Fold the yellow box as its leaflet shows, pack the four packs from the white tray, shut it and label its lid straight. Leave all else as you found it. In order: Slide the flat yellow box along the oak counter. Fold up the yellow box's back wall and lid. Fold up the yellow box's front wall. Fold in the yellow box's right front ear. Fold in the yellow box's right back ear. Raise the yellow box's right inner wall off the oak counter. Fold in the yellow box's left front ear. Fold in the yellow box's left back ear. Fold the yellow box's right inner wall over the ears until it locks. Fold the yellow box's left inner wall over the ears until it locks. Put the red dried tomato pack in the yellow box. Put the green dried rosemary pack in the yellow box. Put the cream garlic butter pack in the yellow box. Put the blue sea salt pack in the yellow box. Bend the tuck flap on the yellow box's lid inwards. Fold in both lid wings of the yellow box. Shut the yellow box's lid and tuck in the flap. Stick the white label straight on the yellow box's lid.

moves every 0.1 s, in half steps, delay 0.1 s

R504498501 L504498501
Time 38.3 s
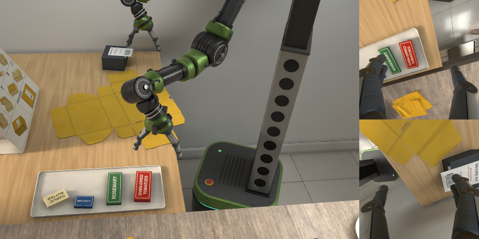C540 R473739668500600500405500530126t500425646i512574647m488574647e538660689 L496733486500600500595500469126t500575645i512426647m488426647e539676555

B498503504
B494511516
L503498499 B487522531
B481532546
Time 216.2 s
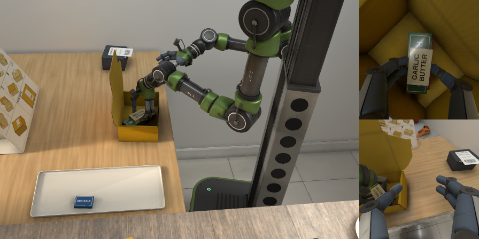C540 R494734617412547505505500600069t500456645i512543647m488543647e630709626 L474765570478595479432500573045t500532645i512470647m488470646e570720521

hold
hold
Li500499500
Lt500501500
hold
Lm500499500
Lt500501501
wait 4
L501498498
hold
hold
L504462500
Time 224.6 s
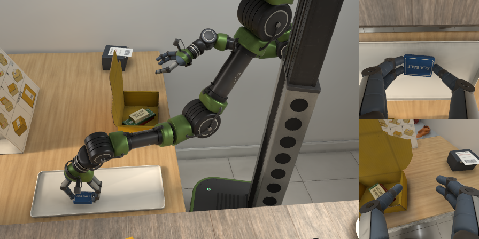C540 R493734617412547505505500600069t500456645i512543647m488543647e630709626 L436764462500600500400500499055t500535645i512463647m488463646e531709500

L534430535500512500500
L551448555500518500500
L568462572500524500500
L587476590501530498500
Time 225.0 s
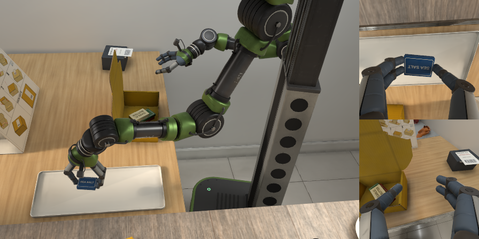C540 R493734617412547505505500600069t500456645i512543647m488543647e630709626 L440751467499600500400499505055t500535645i512463647m488463646e535712503

L597484603501536498500
L600490611502538501500
L597492614502538501500
L590494615501534498500
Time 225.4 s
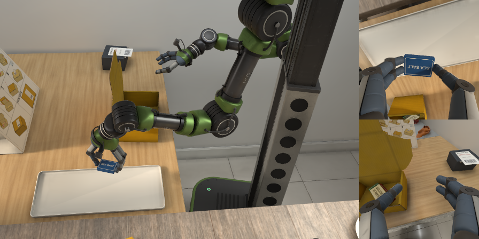C540 R494734617412547505506500600069t500456645i512543647m488543647e630709626 L456748484499600500403499525055t500535645i512463647m488463646e550717511

L578496617501534498500
L566498621501532498500
L556498624503530499500
L542498627503526499500
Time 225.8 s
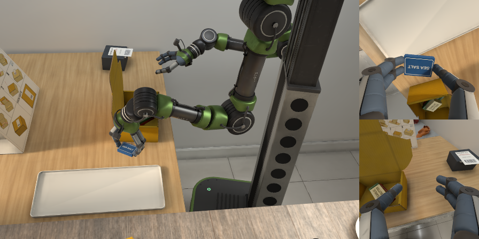C540 R494734617412547505506500600069t500456645i512543647m488543647e630709626 L470747505499600499410500544055t500535645i512463647m488463646e565720518

L533500629503524499500
L519502632500524500500
L509504635500522500500
L499504637502520501500
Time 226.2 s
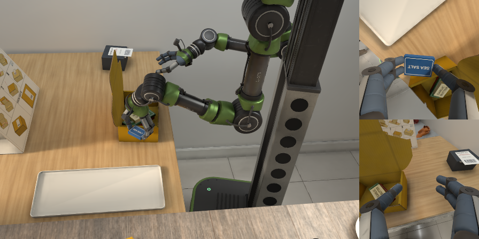C540 R494734617412547505506500600069t500456645i512543647m488543647e630709626 L477747527500600500418500558055t500535645i512463647m488463646e572720520

L494504640503520499500
L492504639503518499500
L492506634502518501500
L493518616502516501500
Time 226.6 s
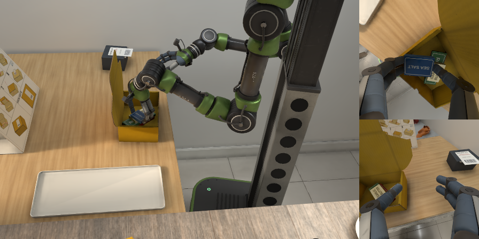C540 R494734617412547505506500600069t500456645i512543647m488543647e630709626 L476748552500600499426501567055t500535645i512463647m488463646e568720520

L493534588502512501500
L495554552
L497564525
L498558506
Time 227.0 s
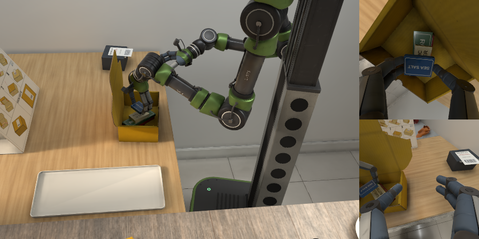C540 R493734617412547505506500600069t500456645i512543647m488543647e630709626 L474753569500600500432500573055t500535645i512463647m488463646e563720523

L501544498t500494499i500505499m500506499
L501524498t500498500i500502500m500502500
Lt500501500i500499500m500499500
Lt500502500i500498500m500498500
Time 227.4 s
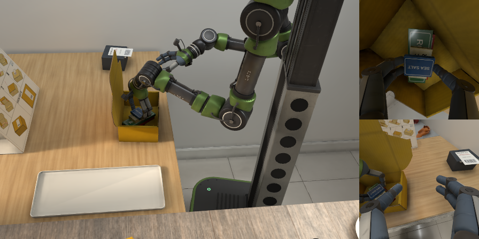C540 R494734617412547505505500600069t500456645i512543647m488543647e630709626 L474761570500600500432500573056t500536645i512463647m488463646e564720523

Lt500503500i500497500m500497500
Lt500503500i500496500m500496500
Li500497500m500497500
L503498499t500503500i500499500m500499500
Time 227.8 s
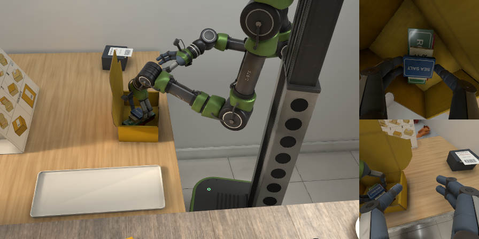C540 R493734617412547505505500600069t500456645i512543647m488543647e630709626 L474762570500600500432500573063t500539645i512459647m488459646e564720523

hold
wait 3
L504462500
L506428496499502502500t500502500i500498500m500498500
L510412485494508509500
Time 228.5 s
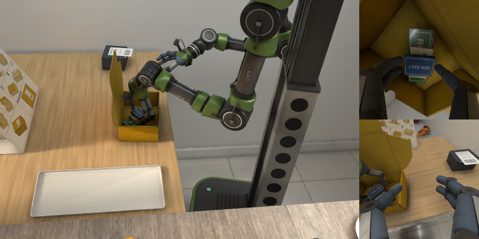C540 R493734617412547505505500600069t500456645i512543647m488543647e630709626 L474759570500600500432500573066t500542645i512459647m488459646e564720523

L516422472491516518500
L523440453484526530500
R501498498502500501500 L529456438480532539500
R500494496506498500500 L531466428476538544500
